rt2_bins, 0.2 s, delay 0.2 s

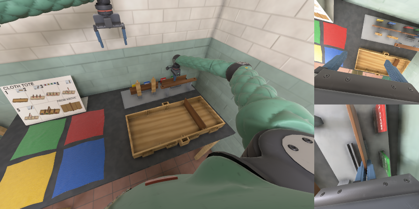R 937 -512 69, 0 0 -100, 100 2 0, 5. L 796 -27 508, 0 0 -100, 0 -100 0, 110. Base. Head -20 48. Camera 142 -31 712, 62 -23 -75, -34 -94 0

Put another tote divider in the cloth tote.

0 129 128 140 128 128 128 254 128 128 128 128 128 128 0 128 128 128 128 128
